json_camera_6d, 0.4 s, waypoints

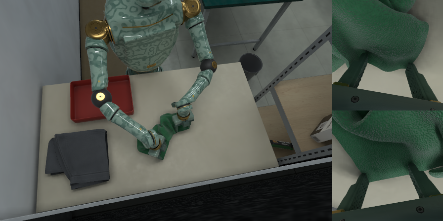R -20 228 1115, 28 46 84, 33 -87 37, 68. L 96 100 1168, 4 59 81, 94 -30 18, 64. Base. Camera 1136, 6 -37 -93
{"right": {"position": [-0.020, 0.228, 1.115], "rotation": [-0.903, -0.177, 0.391, 0.329, -0.870, 0.367], "gripper": 0.068}, "left": {"position": [0.096, 0.100, 1.168], "rotation": [-0.350, -0.748, 0.563, 0.936, -0.305, 0.177], "gripper": 0.064}, "base": [0.000, 0.000, 0.000]}

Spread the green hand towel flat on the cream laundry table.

{"right": {"position": [-0.020, 0.229, 1.116], "rotation": [-0.904, -0.179, 0.389, 0.330, -0.869, 0.367], "gripper": 0.068}, "left": {"position": [0.110, 0.096, 1.173], "rotation": [-0.357, -0.748, 0.560, 0.934, -0.294, 0.203], "gripper": 0.060}, "base": [0.000, 0.000, 0.000]}
